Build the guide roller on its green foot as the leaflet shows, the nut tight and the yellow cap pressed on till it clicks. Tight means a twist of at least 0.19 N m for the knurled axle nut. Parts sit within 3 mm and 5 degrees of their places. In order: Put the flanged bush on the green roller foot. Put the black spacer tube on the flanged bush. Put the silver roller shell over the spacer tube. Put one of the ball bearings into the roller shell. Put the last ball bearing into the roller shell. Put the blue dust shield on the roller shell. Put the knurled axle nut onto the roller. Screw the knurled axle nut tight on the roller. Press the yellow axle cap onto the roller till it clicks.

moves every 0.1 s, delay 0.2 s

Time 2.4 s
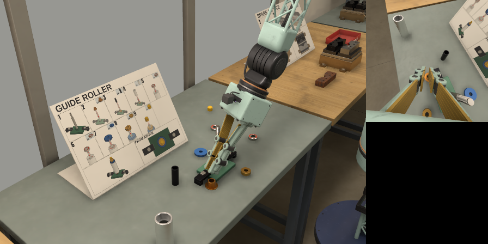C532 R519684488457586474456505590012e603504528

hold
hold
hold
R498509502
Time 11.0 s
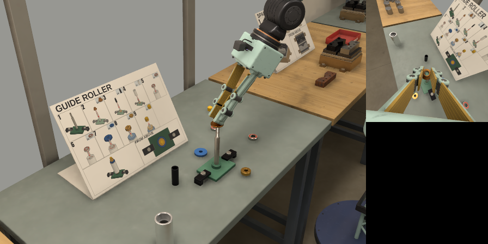C532 R524651509449584482468501595023e603468535

hold
hold
hold
R500506501
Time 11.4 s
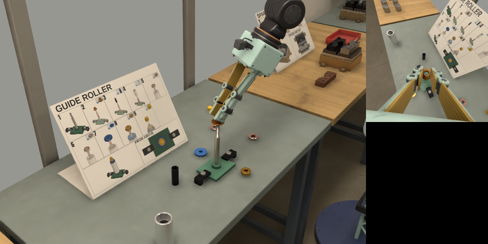C532 R525652511449584484469500595023e603468535

R500513501
R500520500
R500522500
R500523500
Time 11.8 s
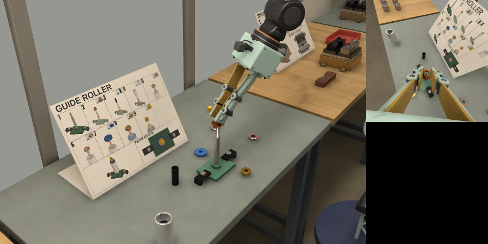C532 R525653511449585484469500595023e601470535

R500523500
R500523500
R500524500
R501531501500501500500
